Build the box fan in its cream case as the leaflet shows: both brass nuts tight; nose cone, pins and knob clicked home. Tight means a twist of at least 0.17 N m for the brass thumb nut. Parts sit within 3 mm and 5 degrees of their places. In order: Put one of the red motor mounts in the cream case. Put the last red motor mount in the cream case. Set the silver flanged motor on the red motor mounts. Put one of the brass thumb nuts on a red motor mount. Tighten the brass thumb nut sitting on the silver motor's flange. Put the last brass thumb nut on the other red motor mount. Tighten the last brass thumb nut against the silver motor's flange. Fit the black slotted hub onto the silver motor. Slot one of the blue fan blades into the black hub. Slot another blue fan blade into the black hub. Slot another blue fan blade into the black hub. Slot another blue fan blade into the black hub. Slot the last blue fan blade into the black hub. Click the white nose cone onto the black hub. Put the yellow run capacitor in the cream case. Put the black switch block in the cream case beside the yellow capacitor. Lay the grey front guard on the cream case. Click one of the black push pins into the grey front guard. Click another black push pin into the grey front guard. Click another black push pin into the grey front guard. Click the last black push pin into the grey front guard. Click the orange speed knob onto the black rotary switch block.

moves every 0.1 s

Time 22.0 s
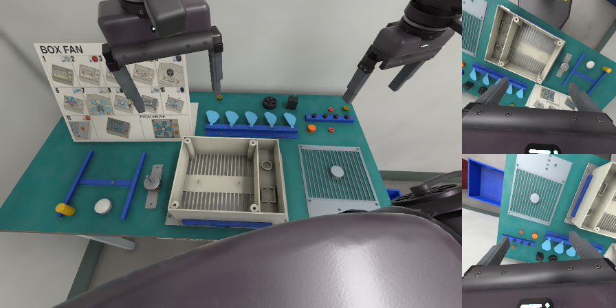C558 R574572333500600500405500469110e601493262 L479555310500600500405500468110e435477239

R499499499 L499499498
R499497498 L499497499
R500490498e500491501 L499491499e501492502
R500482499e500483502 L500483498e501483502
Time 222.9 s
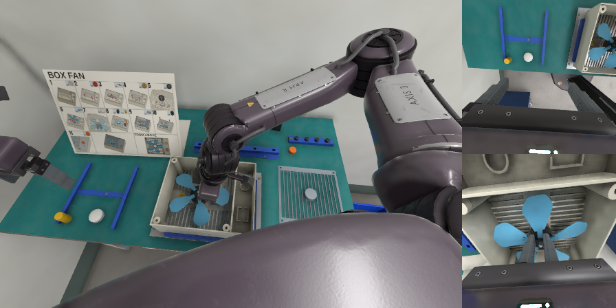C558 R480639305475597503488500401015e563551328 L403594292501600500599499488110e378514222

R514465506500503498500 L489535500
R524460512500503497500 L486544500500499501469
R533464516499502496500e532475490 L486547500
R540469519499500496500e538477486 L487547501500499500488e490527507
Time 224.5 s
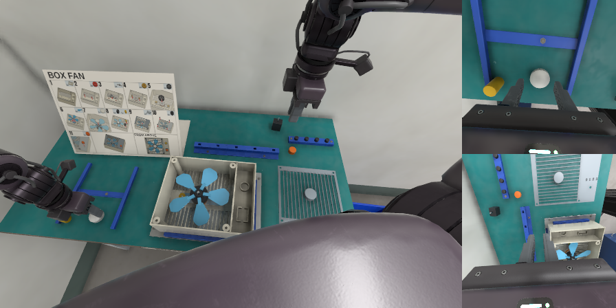C558 R539592336499600500490500400015e602515298 L390653293500600500600500491055e371546232

R506496502
hold
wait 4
R500500499
hold
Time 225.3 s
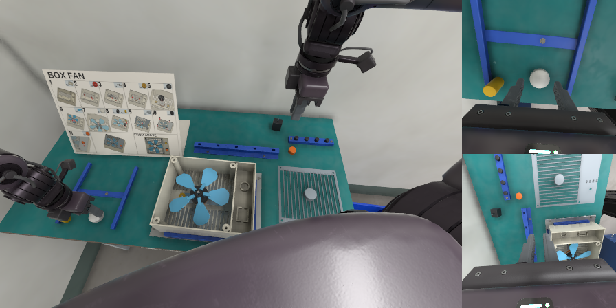C558 R539591336500600500490500400015e602515297 L391653293500600500600500491055e371546232

hold
L501507499e500506503
Re498500502 L502514499e501512504
L501515499
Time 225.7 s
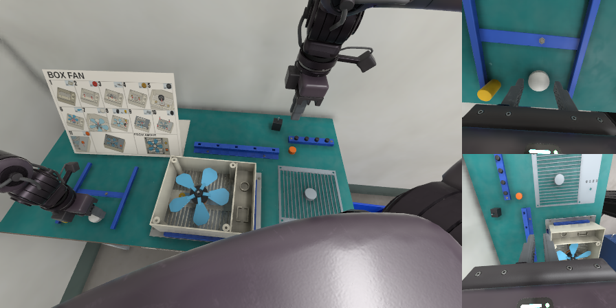C558 R539591336499600500490500400015e602515297 L391657293500600500600500490055e371549232

L500511499
L501507499
L501504499
hold
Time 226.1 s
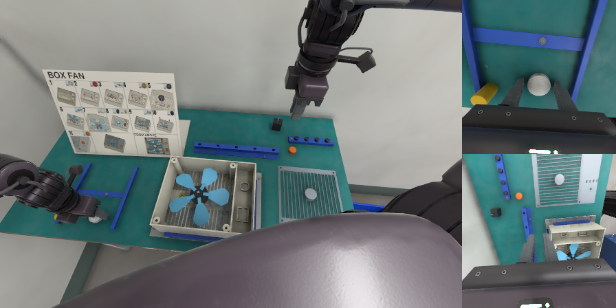C558 R539591336499600500490500400015e602515297 L391661292500600500600500491055e371550233

hold
L500499500501501500472
hold
L501499499500500500500
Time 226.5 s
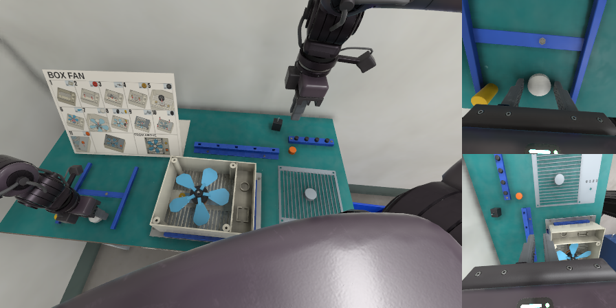C558 R539591336499600500490500400015e602515297 L391661293500600500599500490055e371551233

hold
hold
hold
L500498499
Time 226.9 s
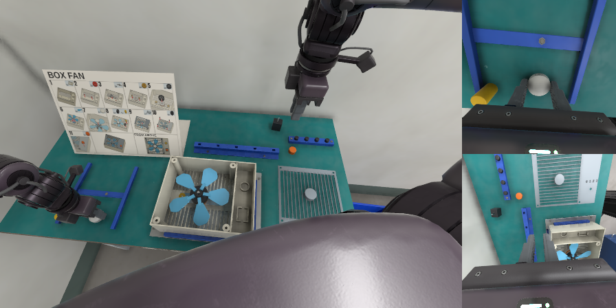C558 R539591336499600500490500400015e602515297 L391661293500600500599500490041e371550233

L500488499
L500475499
L502462499
L505453499
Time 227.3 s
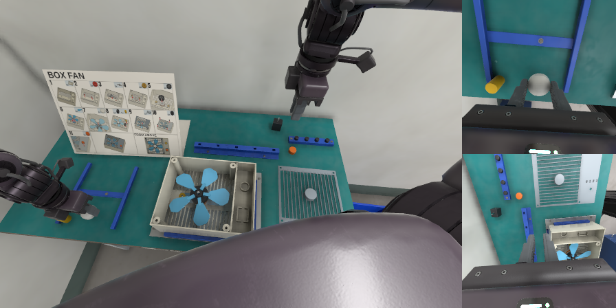C558 R539591336500600500490500400015e602515297 L391648293500600501599500490041e370548229

L512452501
L523456503
L535468505e504485518
L545479506e506481527
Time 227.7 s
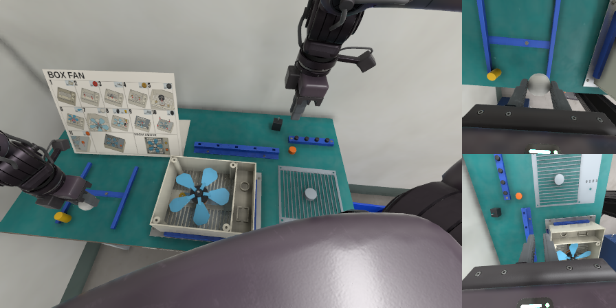C558 R539591336500600500490500400015e602515298 L403631295500600500599500490041e371542230

L549489506e509485534
L551496507e512486538
L552499507e517486542
L551499506e520489542
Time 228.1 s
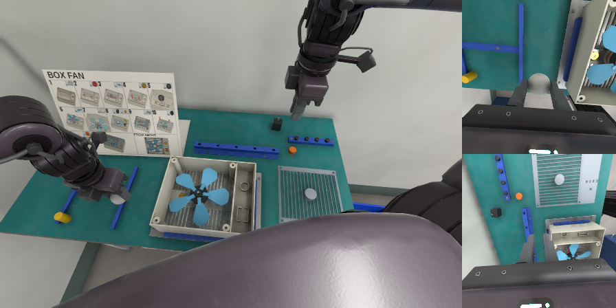C558 R539591336500600500490500400015e602515297 L426629298500600500599500490041e376535246

L551499506
L551500506
L551499507
L551499507e534493539
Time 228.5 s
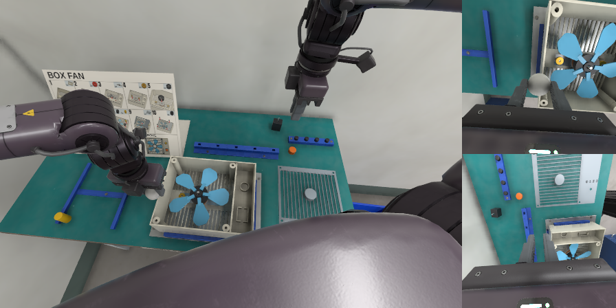C558 R539591336500600500490500400015e602515297 L448629301500600500600500490041e387534265

L551499506e540489537
L550500506e540494533
L547505506e537503529
R499499498 L540510505
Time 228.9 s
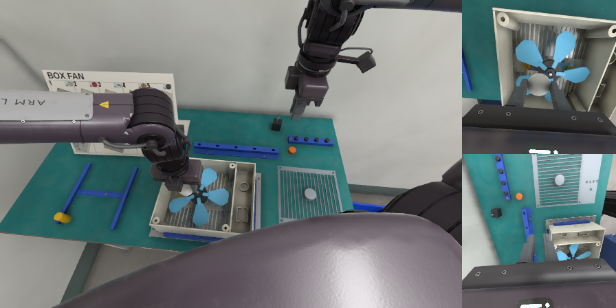C558 R539591336499600500490500400015e602515297 L470631304500600500599500490041e404532280

L525514502
L510515500
L501512499
L499507499
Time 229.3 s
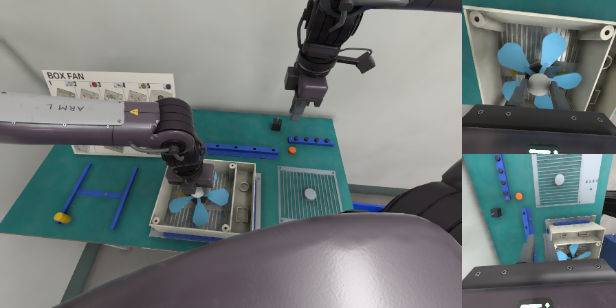C558 R539591336499600500490500400015e602515297 L475637304500600500599500490041e411536284

hold
hold
hold
hold
hold
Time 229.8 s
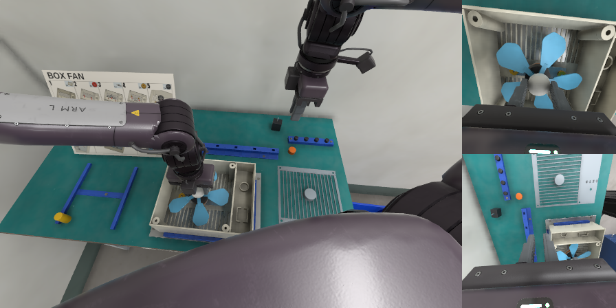C558 R539592336499600500490500400015e602515297 L475638304500600500599500490041e411536284

hold
L498499498
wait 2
L499500499
hold
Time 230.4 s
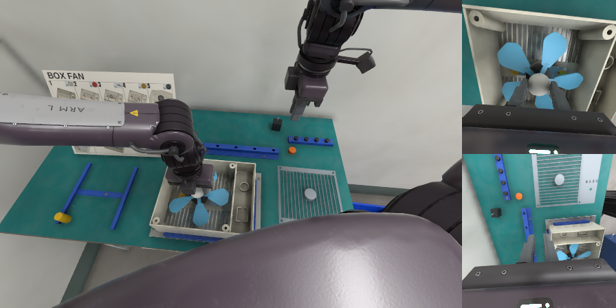C558 R539591336499600500490500400015e602515297 L474638304500600500599500490041e411536284

hold
L499500499
L499501499
L498502499
L499503499
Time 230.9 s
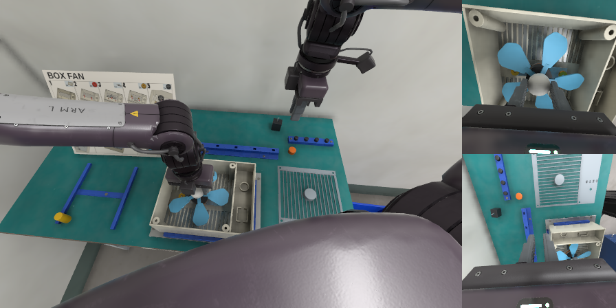C558 R539591336499600500490500400015e602515297 L474638304500600500599500490041e411537284

L499505499
L500505498
L499505498
L499506499
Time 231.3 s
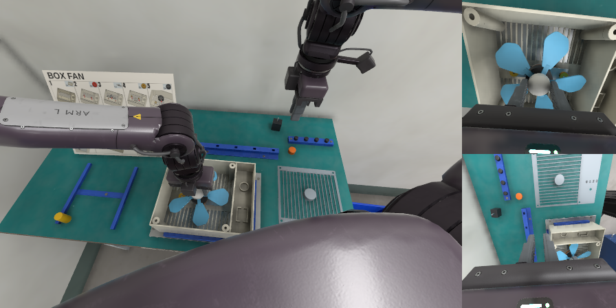C558 R539591336499600500490500400015e602515297 L474641304500600500599500490041e411538285

R499499499500500499500 L499505499
L499504499
L499505499
L499507499
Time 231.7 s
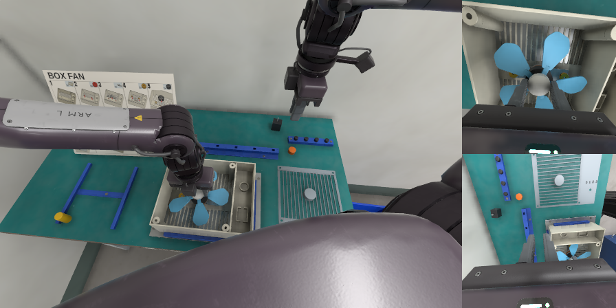C558 R539591336500600500490500400015e601515298 L474642305500600500599500490041e411539285

L499509499
L499510499
L499500500
L499500499
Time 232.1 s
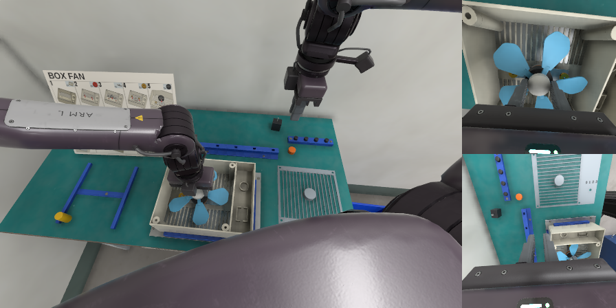C558 R539592337500600500490500400015e601515298 L474642305500600500599500490041e411539285

hold
hold
hold
hold
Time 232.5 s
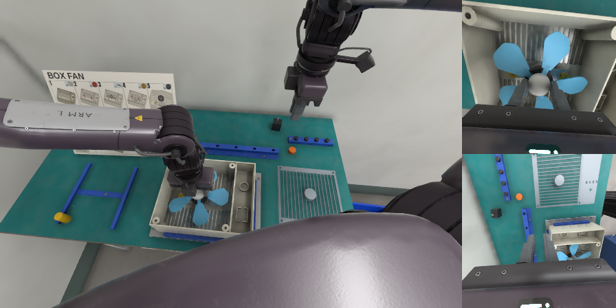C558 R539591336500600500490500400015e601514298 L474642305500600500599500490041e411539285

L499498499
L499497499
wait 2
L499498499
L499499499500501500510
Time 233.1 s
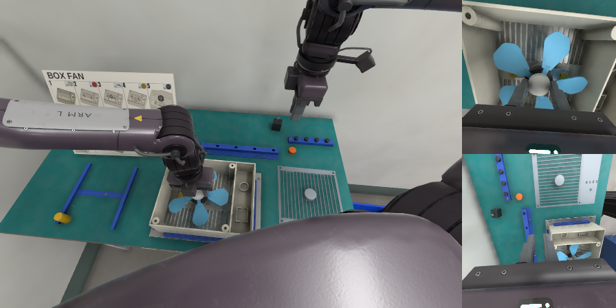C558 R539591336500600500490500400015e601514297 L474642304500600500599500490041e411539285

hold
hold
hold
L499498498
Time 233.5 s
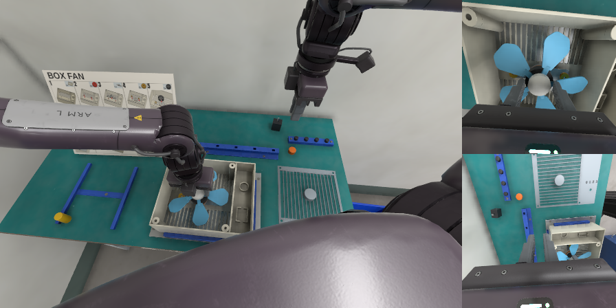C558 R539591336500600500490500400015e601515298 L474642305500600500599500489051e411539285

L498487498
L494476497501500500500
L477475495502502500500
L459480493502504500497
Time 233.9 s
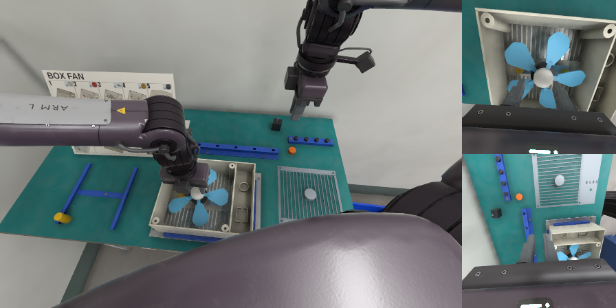C558 R539592336500600500490500400015e601515297 L469633304500600501599500488051e405534281

L448490492502504499500
L445497492502505499500e459494462
L445500492503505500500e463496459
L446500491503505500497e464500454
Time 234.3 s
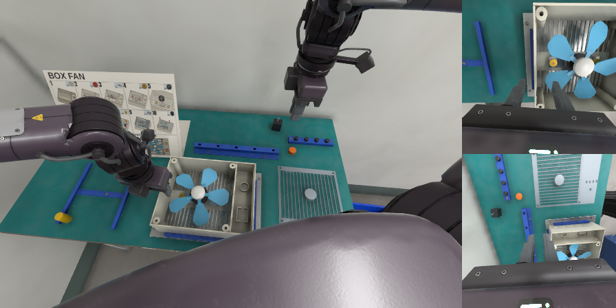C558 R539592336500600500490500400015e602515298 L446631301501600505598500481048e387531264

L446499491503505500500e469503452
L446499491502505500500
L445500491502505500500
L445500492503505500500
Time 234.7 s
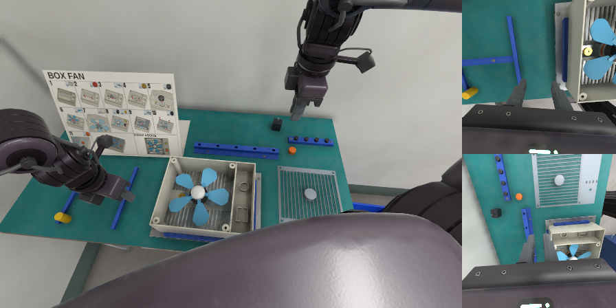C558 R539591336500600500490500400015e602515298 L422631298503600509596500473045e374533241

L446500492503505500500
L446499492503505499496e491519454
L446499492502505499500e494520459
L446500491502505500495e498515467
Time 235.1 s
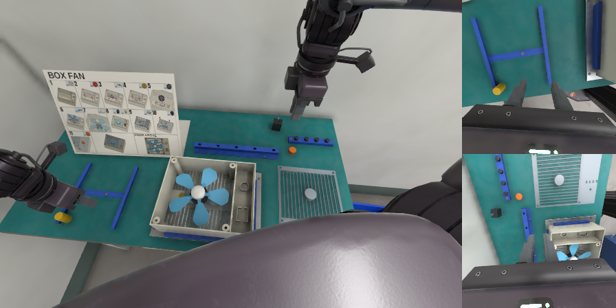C558 R539591336500600500490500400015e602515298 L398631295505599513594499466045e370541219

L447501492503505500500e500511472
L449503492503505499500e502506480
L454513493502504499500e500505490
L461524495502504500500e499508499
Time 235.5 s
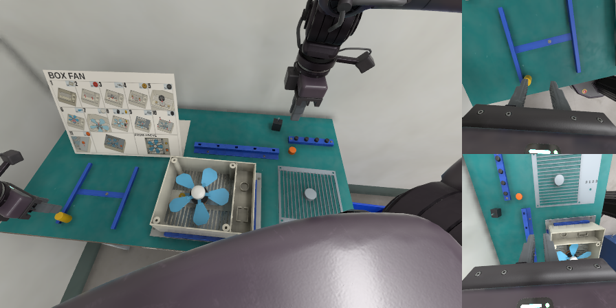C558 R539591337500600500490500400015e602515298 L375634292508598517591499459040e370545209

L475530496
L488529498
L497520499
L501511499
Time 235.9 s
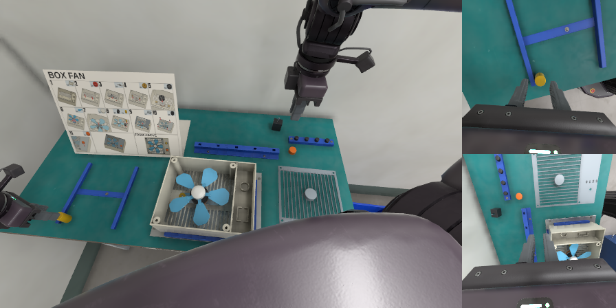C558 R539591336500600500490500400015e602515298 L367646291509598517590499457040e370547211

L501504499
L501500499
hold
hold
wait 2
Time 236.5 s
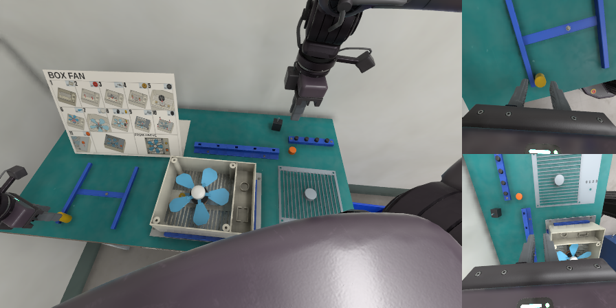C558 R539591336500600500490500400015e602515298 L367647291508598517590500457040e370548211

L502499499
L503499500
L502499500500501500500
hold
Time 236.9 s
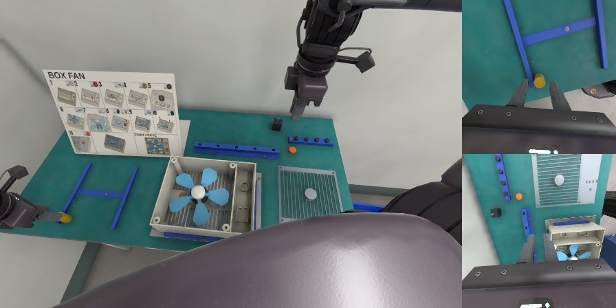C558 R539591336500600500490500400015e602515298 L368647291508598517590500456040e370548212

L501499499
hold
L501503498
L501511498
L502515498
